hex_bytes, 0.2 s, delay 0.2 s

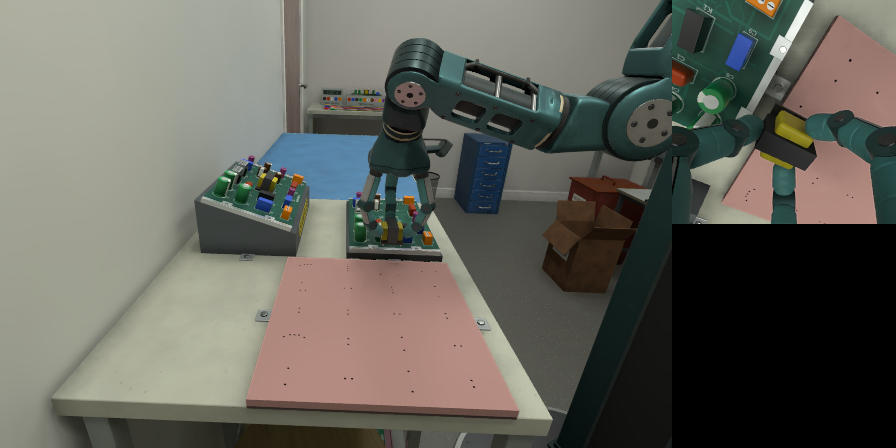R 99 246 569, 0 100 0, -2 0 -100, 36, tips 0 -26 152, 23 13 152, -23 13 153. Base. Camera 1100, 1 40 92, 100 -3 0

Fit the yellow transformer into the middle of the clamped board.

85059980D800800800DB3800800800800800800800800800800800800
